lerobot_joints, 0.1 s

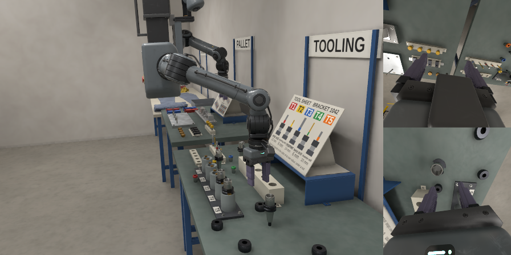R joints 52 96 -77 80 -66 8 -29, 277 -704 986, 0 0 -100, -97 -26 0, 52. L joints -41 129 32 117 -62 18 146, 429 345 1125, 0 0 -100, 0 -100 0, 94. Torso joints 529. Base. Camera -89 -1663 1446, 14 96 -25, 99 -16 -5
{"right_j1.pos": 51.9, "right_j2.pos": 96.4, "right_j3.pos": -76.9, "right_j4.pos": 80.3, "right_j5.pos": -65.9, "right_j6.pos": 8.0, "right_j7.pos": -29.0, "right_grip.pos": 56, "left_j1.pos": -41.4, "left_j2.pos": 129.1, "left_j3.pos": 31.8, "left_j4.pos": 117.2, "left_j5.pos": -62.3, "left_j6.pos": 17.7, "left_j7.pos": 145.6, "left_grip.pos": 100, "t1.pos": 528.9, "forward.pos": 0.0, "left.pos": 0.0, "turn_left.pos": 0.0}

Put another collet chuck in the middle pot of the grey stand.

{"right_j1.pos": 51.8, "right_j2.pos": 90.5, "right_j3.pos": -74.3, "right_j4.pos": 69.6, "right_j5.pos": -69.0, "right_j6.pos": 7.6, "right_j7.pos": -42.6, "right_grip.pos": 56, "left_j1.pos": -41.4, "left_j2.pos": 129.1, "left_j3.pos": 31.8, "left_j4.pos": 117.2, "left_j5.pos": -62.3, "left_j6.pos": 17.7, "left_j7.pos": 145.6, "left_grip.pos": 100, "t1.pos": 528.9, "forward.pos": 0.0, "left.pos": 0.0, "turn_left.pos": 0.0}
